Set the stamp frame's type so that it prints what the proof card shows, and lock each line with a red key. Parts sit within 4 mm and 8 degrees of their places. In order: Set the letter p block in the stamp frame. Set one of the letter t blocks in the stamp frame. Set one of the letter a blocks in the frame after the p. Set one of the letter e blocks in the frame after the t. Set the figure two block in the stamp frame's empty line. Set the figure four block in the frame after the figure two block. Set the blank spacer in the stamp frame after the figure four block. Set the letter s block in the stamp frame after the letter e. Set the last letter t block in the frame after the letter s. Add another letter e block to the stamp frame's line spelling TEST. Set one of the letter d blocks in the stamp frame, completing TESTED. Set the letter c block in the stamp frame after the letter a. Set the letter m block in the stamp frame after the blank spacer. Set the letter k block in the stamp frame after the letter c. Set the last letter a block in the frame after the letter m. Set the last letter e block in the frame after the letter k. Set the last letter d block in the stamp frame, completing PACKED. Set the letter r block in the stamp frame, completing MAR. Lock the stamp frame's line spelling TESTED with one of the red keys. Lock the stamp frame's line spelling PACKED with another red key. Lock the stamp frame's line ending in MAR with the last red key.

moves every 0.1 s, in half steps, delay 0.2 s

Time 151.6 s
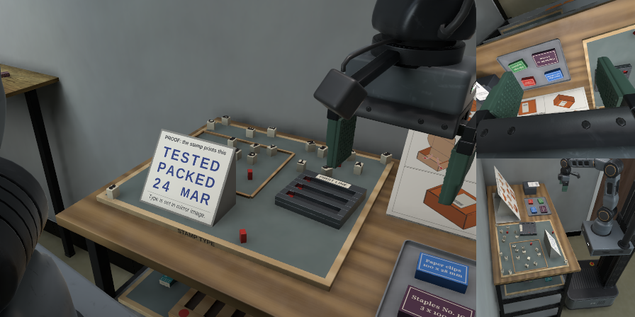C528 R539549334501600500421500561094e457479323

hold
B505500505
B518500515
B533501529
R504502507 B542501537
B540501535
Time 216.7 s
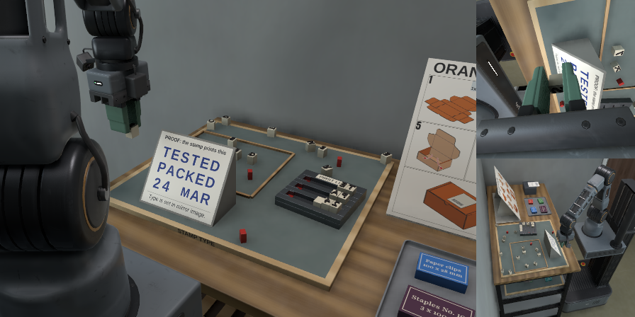C528 R458574424500600500549500587019e454479352

R625504501501504499500
R623512500500506500500
R623518500
R625524501500504497500
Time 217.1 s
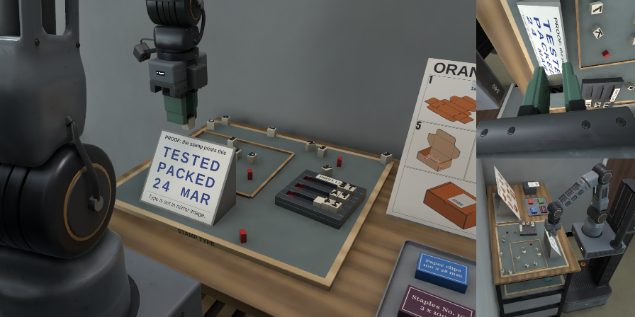C528 R485573424499600500552500585019e460480356

R625532501500506497500
R623540500
R625548501500504500500
R626552500501506499500
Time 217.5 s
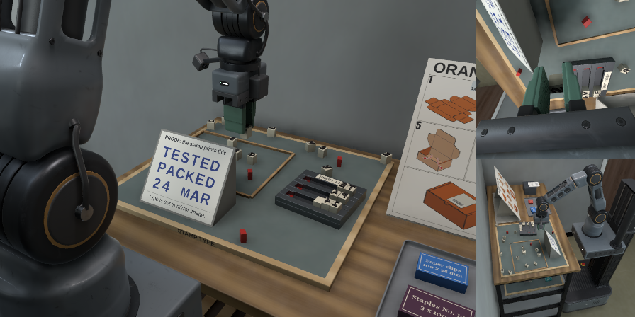C528 R511579424500600500555500584019e471485365

R623558500501506499500
R619564499500504497500
R602562500500504497500
R578554500
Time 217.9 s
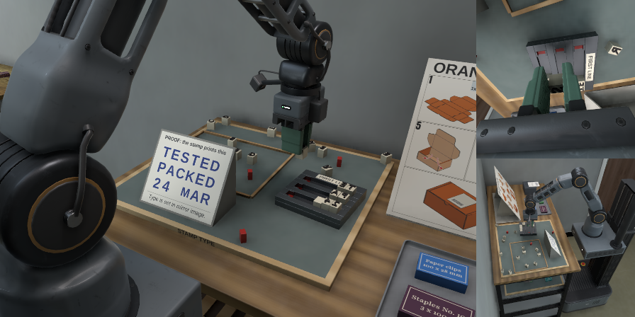C528 R537590424500600500558500581019e487495373

R544540499
R518526500500500500500
R504512501
hold
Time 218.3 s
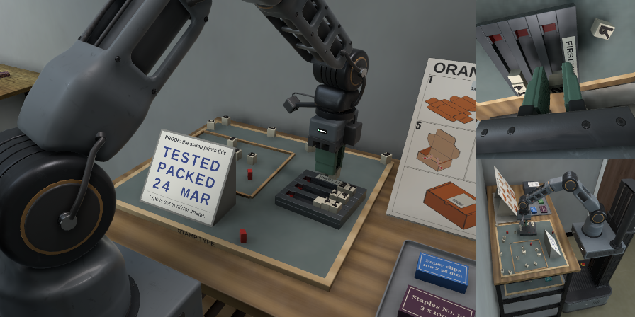C528 R547599424500600500559500581019e495503377

hold
hold
R500510497500502500500
R498518496
R500520497500502500500
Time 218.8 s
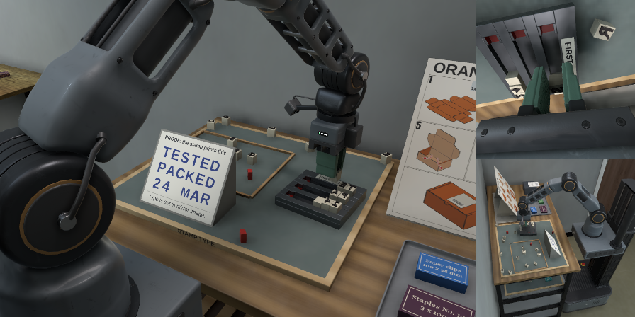C528 R548600424500600500559500581019e496503377

R501518499
R503516497
R503514497
R501514499
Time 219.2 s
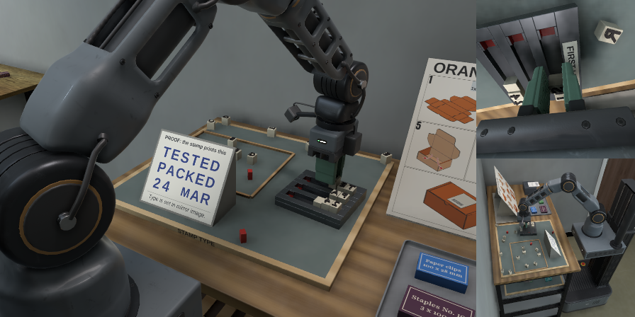C528 R548604424500600500560500580019e497505378

R501512499
R499506499
hold
hold
